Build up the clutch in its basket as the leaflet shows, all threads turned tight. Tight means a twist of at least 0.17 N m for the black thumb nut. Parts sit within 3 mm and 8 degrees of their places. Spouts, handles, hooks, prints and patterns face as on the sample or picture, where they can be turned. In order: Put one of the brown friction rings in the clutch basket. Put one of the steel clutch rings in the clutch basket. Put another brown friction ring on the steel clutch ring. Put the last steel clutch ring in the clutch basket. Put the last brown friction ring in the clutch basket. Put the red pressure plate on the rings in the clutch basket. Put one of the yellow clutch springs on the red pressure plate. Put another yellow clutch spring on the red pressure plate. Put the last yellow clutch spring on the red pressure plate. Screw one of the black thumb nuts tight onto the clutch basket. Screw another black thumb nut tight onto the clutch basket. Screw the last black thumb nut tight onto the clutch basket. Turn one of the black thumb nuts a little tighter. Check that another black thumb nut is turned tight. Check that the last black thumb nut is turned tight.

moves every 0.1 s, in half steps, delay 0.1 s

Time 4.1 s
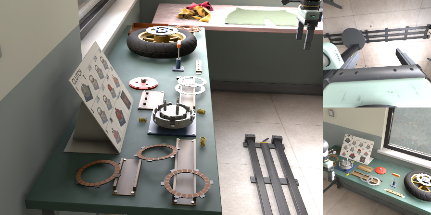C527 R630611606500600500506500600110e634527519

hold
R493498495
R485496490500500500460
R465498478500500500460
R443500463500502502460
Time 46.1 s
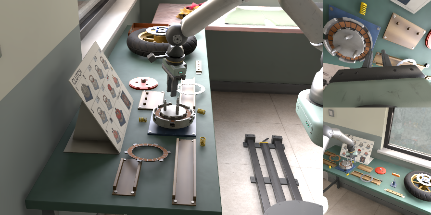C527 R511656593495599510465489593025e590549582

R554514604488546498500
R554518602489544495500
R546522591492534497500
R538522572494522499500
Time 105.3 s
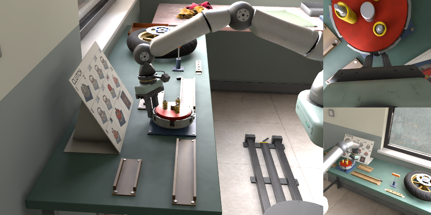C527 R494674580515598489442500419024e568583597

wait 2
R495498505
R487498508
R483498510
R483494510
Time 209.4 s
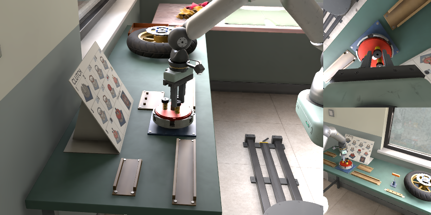C527 R515653562500600500441500420032e591549577

hold
R500500500500500500482
hold
hold
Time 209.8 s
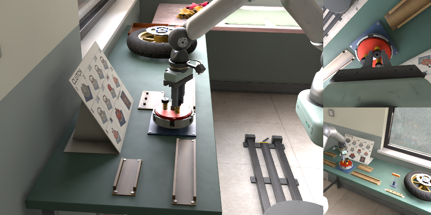C527 R515653562500600500442500419024e591548577

hold
R500500502500526500500
R500500502500568500500e505502475
R500500502500596500500
R500500502500606500500
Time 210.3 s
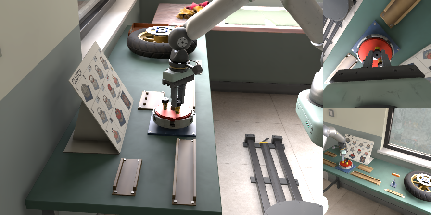C527 R515653562500600500424500435024e592549575

R500500502500606500500
R500500502500604500500
R500500502500604500500
R500500502500604500500e505506463
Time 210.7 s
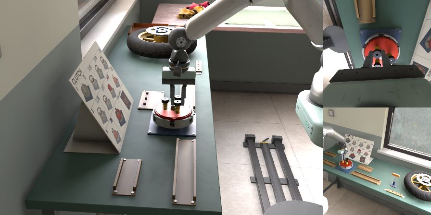C527 R515653562500600500401500511024e593549569

R500500502502604500500
R500500502502606500500
R500500502500606500500
R500500502500604500500
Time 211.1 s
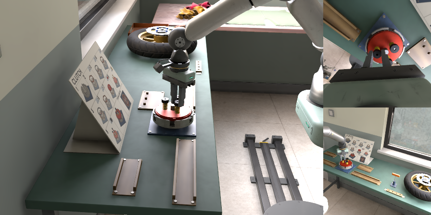C527 R515653562500600500439500579024e594550561

R500500502500604500500
R500500502500604500500e503512463
R500500502500606500500
R500500502500606500500
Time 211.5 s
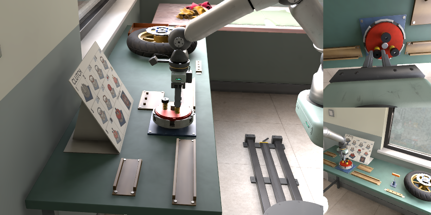C527 R515653562500600500515500599024e595553554

R500500502500604500500
R500500502500604500500
R500500502500606500500e503522463
R500500502500606500500
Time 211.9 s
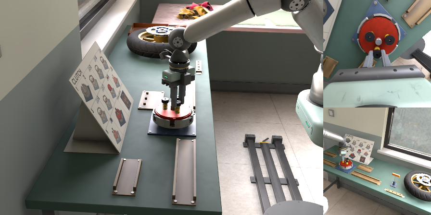C527 R515653562500600500582500557024e595556547

R500500502502604500500
R500500502502604500500
R500500502500604500500
R500498502500604500500e502526467
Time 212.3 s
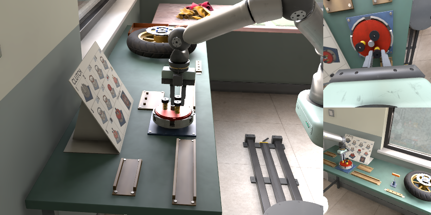C527 R515653562500600500598500479024e596561540

R500498502502606500500
R500498502502606500500
R500498502500604500500
R500498502500604500500e499530474
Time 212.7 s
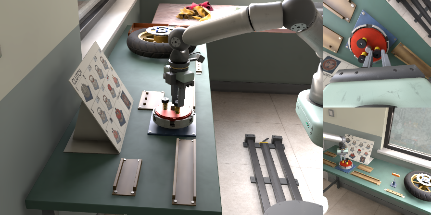C527 R515653562500600500552500415023e596566534

R500498502502580500500
R500498502502538500500
hold
hold
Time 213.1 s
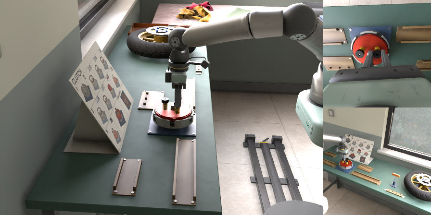C527 R515653562500600500498500400023e596571530

R500498502500500500510
R500498502500500500508
hold
hold
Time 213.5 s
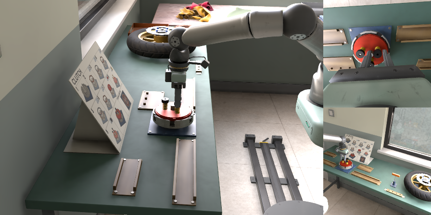C527 R515653563500600500497500400033e596571530

R500502498500492500500
R500502498500454500500
R500500500500416500500
R500498500500400500500
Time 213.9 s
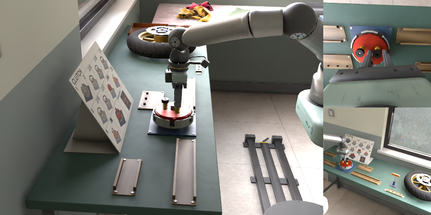C527 R515653562500600500513500401031e596570531

R500500500500398500500e501478522
R500500500500398500500
R500500500500396500500
R500500502500396500500
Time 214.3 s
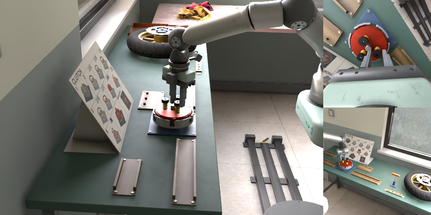C527 R515653562500600500579500438031e596564536

R500500500500398500500
R500500500500398500500e499482524
R500500500500396500500
R500500498500396500500
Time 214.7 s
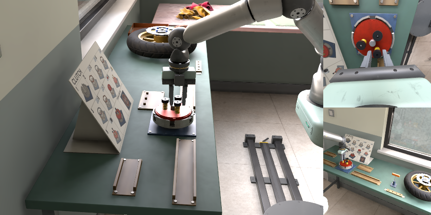C527 R515653563500600500599500513031e596559543

R500498500500398500500
R500500500500398500500
R500500500500398498500e496486527
R500500502500398500500
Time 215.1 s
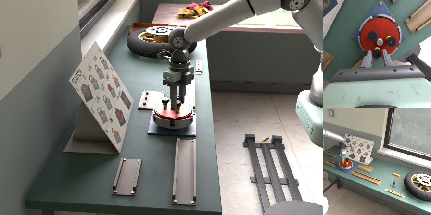C527 R515653562499600500559501581031e595554550

R500500500500396500500
R502500500500396500500
R500500500500398500500
R500498500500398500500e497494527
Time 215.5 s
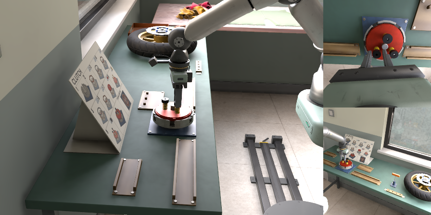C527 R515653562500600500483500599031e594551557

R500500500500398500500
R500502500500398500500
R500500502500398500500
R500498500500396500500
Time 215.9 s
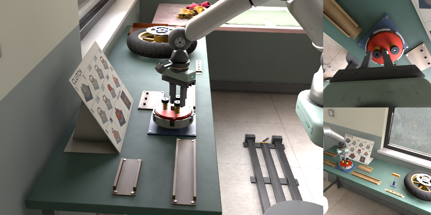C527 R515653562500600500418500558031e593550564

R500500500500396500500
R500500500500398500500e495498523
R500500500500406500500
R500500500500442500500
